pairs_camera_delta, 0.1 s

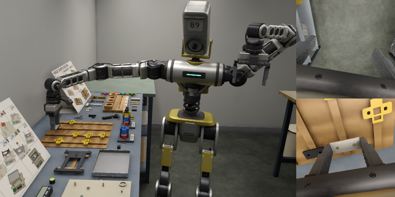R -464 135 1330, -5 96 29, 0 29 -96, 54. L 427 -73 1128, -4 96 29, 98 10 -19, 110. Base. Camera 595, 4 -96 -29

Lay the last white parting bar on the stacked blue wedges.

R: position x=+45 y=-28 z=-7 rotation rx=+0.0 ry=+0.1 rz=-0.3 grip=-10 | L: position x=+0 y=+0 z=+0
